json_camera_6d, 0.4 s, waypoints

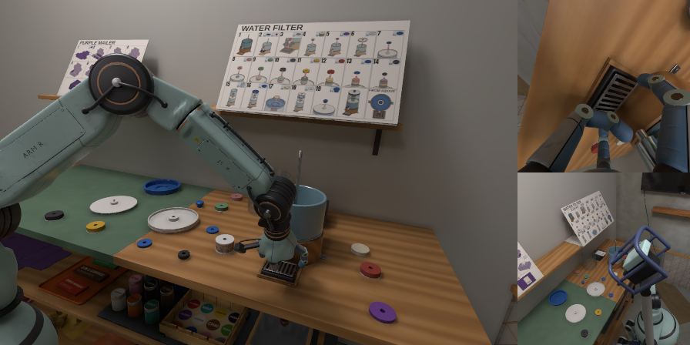R 52 251 720, 7 78 62, 33 -60 73, 85, tips 0 28 100, 54 31 146, -54 31 146. Base. Camera 484, 5 -96 -29
{"arm": {"position": [0.052, 0.251, 0.720], "rotation": [-0.941, -0.156, 0.300, 0.331, -0.602, 0.727], "gripper": 0.085, "thumb": [0.000, 0.028, 0.100], "index": [0.054, 0.031, 0.146], "middle": [-0.054, 0.031, 0.146]}, "base": [0.000, 0.000, 0.000]}

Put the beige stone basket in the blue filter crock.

{"arm": {"position": [0.037, 0.250, 0.677], "rotation": [-0.941, -0.157, 0.299, 0.331, -0.601, 0.727], "gripper": 0.085, "thumb": [0.000, 0.029, 0.102], "index": [0.054, 0.031, 0.147], "middle": [-0.054, 0.031, 0.147]}, "base": [0.000, 0.000, 0.000]}
